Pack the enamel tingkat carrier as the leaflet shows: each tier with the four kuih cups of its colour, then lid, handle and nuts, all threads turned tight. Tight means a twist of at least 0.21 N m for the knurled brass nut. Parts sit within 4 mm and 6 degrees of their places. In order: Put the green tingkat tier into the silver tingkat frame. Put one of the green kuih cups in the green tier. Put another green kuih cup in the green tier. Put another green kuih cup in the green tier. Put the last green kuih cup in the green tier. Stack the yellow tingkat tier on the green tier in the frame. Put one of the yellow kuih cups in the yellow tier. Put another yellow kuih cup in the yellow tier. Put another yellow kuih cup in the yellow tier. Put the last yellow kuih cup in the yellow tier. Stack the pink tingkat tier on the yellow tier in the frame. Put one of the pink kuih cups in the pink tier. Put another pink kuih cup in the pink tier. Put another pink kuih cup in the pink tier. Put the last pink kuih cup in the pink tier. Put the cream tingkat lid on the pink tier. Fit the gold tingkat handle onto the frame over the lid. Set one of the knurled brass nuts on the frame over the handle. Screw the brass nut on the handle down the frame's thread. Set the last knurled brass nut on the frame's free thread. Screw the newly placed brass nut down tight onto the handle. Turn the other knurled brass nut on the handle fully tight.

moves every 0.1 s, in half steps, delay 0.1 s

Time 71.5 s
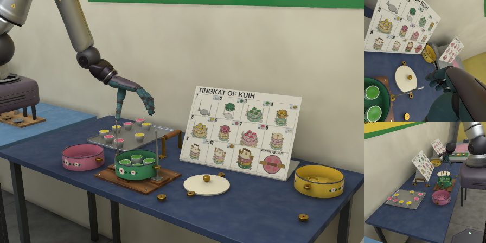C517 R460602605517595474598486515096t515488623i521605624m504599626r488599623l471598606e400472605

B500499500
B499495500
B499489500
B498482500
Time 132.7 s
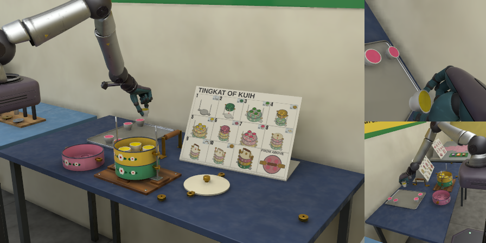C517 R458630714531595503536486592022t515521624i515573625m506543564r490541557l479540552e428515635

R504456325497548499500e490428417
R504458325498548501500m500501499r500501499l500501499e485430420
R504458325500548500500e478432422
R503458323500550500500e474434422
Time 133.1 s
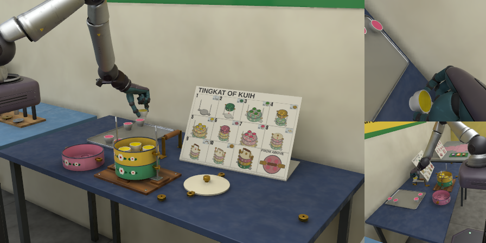C517 R458623686530595494559486580023t515521624i515573625m506545563r490542556l478541551e427503621

R501458324498550501500e468438421
R502456326498550501500
R504456325498550501500
R504456325498548501500
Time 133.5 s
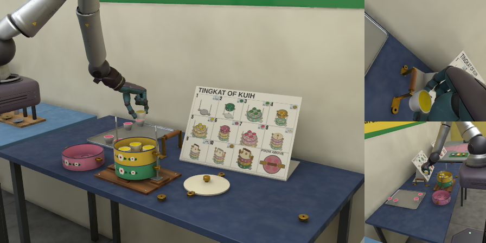C517 R459617657527595487578486561023t515521624i515573625m506545562r490542556l478541551e423493607

R504458325500548500500e448444429
R504464325500548500500e449452431
R503476327499548498500e458466434
R502504342498544501500e483496440
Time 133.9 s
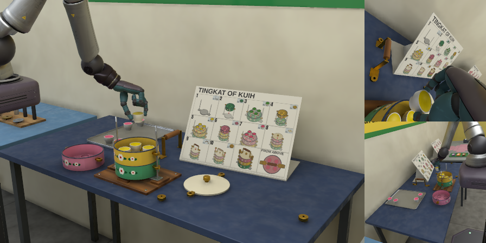C517 R460610629523595480592486537023t515521624i515573625m506545562r490542556l478541551e415483595

R502544368498538501500
R502580403498528501500
R501604441
R499604468499508498500e578606471
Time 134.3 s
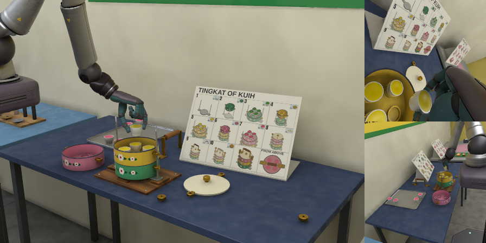C517 R460617608518595475597487518023t515521624i515573625m506545562r490542556l478541551e415486586

R497588488e563594481
R497560495
R497532499
R497512499500500500500
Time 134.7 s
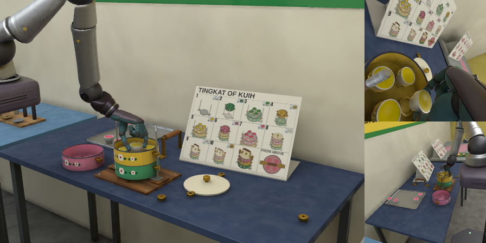C517 R460631605518595475598486516023t515521624i515573625m506545562r490542556l478541551e426501582

hold
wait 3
R497498502
hold
hold
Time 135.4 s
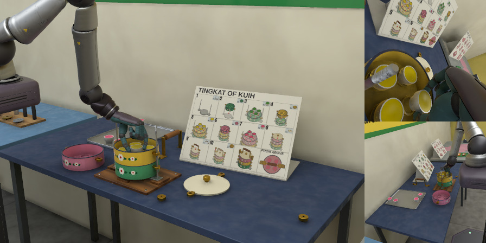C517 R460632605517595475598486516023t515521624i515573625m506545562r490542556l478541551e427503582

hold
hold
R499510498
R498520497
R498528497
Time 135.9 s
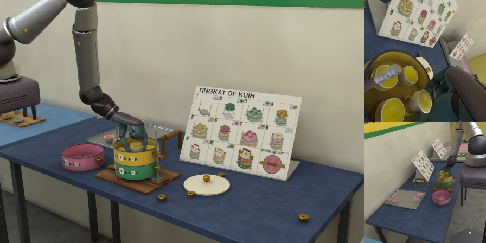C517 R460633605517595475598486516023t515521624i515573625m506545562r490542556l478541551e428503582

R496528498
R497520499
hold
hold
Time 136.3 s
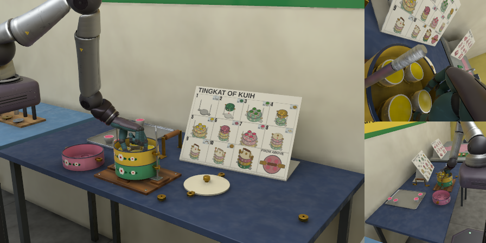C517 R460637605517595475598486516023t515521624i515573625m506545562r490542556l478541551e430508582

hold
Rt501509499i501492499r500501500
R497496499t500503500i500497500
R497486499t500499500i500501500r500499500
R497470499t500497500i500503500r500499500
R497442499t500495500i500505500e467442499
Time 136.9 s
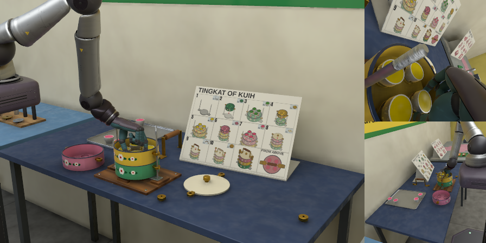C517 R460637605517595475598486516025t515519625i515574625m506545562r490542556l478541551e430508582

R497416499i500503500e447414502
R497392499i500502500m500499504r500499502l500499502e427392507
R499380498i500501500m500499506r500499506l501498505e409380516
R498378501i500501500m500500506r500499505l500499504e399382522
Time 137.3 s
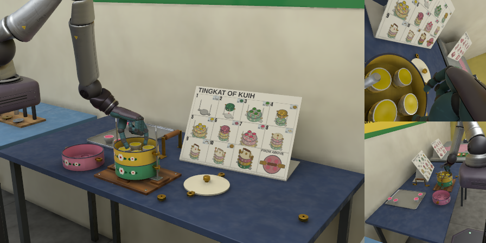C517 R460625605518595475598486516031t515515625i515578625m506545563r490541557l478541551e423496582

R497388499m500500506
R497410499m500500505r500500502l500500502
R497434499m500499504r500500502
R497462499r500500502
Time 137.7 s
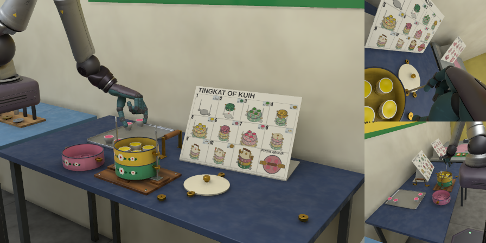C517 R460607605518595475598486516032t515515625i515579625m506544572r490540562l478540556e407478586

Rr500500502l501500502
Rm500500501r500500502
R500498500r500500502
Rl500500501
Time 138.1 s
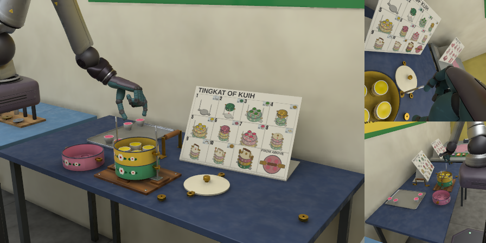C517 R460602605517595475598486516031t515515625i515579625m506543574r490540565l479539559e402474588

hold
Rt500499500i500502501m500500501
Rt500493500i501509501m499501511r500500503l500499501
Rt500484501i503516501m498512532r499501525l502497513
Rt500478500i505521499m498541546r496526550l499509538
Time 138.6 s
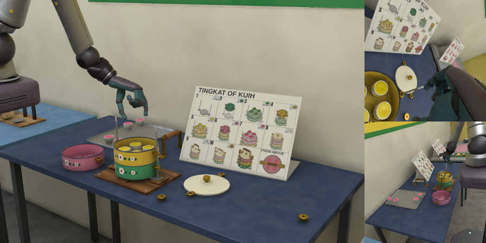C517 R460602605517595475598486516039t515510625i516585626m506543583r490540569l479538561e402474588

Rt500481498i505514498m499554536r497557549l493542546
Ri503509498m500542515r499557526l491562527
Rm500522501r501533505l494547505
Rm500512499r501515498l500524494
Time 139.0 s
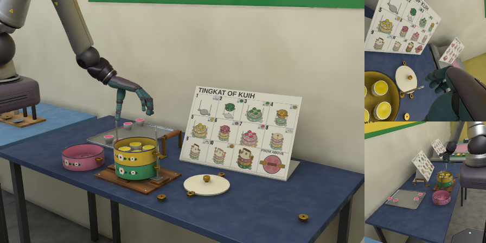C517 R460602605517595475598486516096t515489623i521605625m504597626r487595623l472588609e402474588

Rr500509498l501510495
B499499500
B492495500
Rr500501500 B481490500
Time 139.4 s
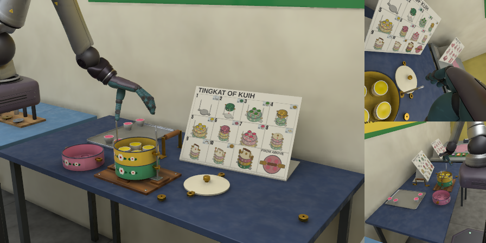C517 R460602605517595475598486516096t515488623i521606624m504606625r488606621l472602604e402474588

B469483500
B459477500
B450473500
B445470500
